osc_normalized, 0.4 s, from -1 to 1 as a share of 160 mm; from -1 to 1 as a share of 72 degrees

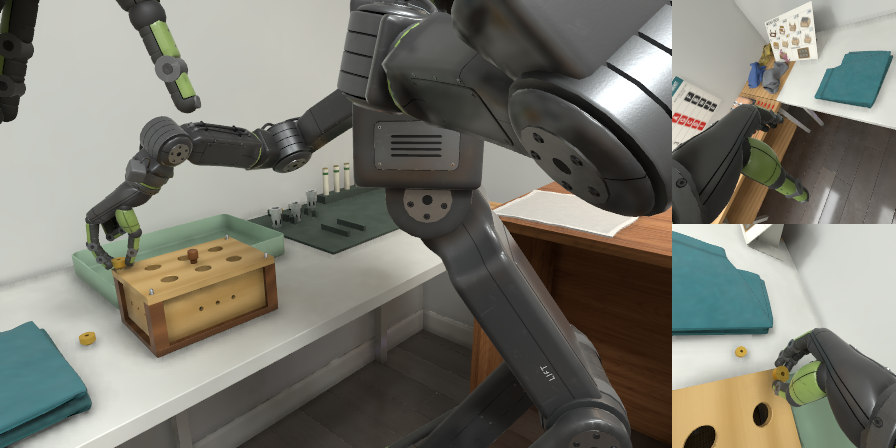R 520 92 883, 0 0 -100, 97 26 0, 17, tips 13 31 124, 23 62 125, 6 63 126, -10 43 56, -22 42 50. L 203 481 1174, -1 0 -100, -94 -34 1, 96, tips 15 12 123, 21 -106 124, 4 -106 125, -13 -107 122, -28 -104 102. Base. Camera -26 768 1192, 22 -92 -31, -97 -22 -3

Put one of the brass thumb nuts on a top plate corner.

[0.007, 0.011, 0.001, 0.000, -0.011, -0.485, 0.96, 0.009, 0.006, 0.000, 0.000, 0.000, 0.000, 0.000, 0.000, 0.000, 0.000, 0.000, 0.000, 0.000, 0.000, 0.000, -0.002, 0.000, 0.001, 0.000, 0.000, 0.000, -1.00, 0.000, 0.000, 0.000, 0.000, 0.000, 0.000, 0.000, 0.000, 0.000, 0.000, 0.000, 0.000, 0.000, 0.000, 0.000, 0.000, 0.000, 0.000]
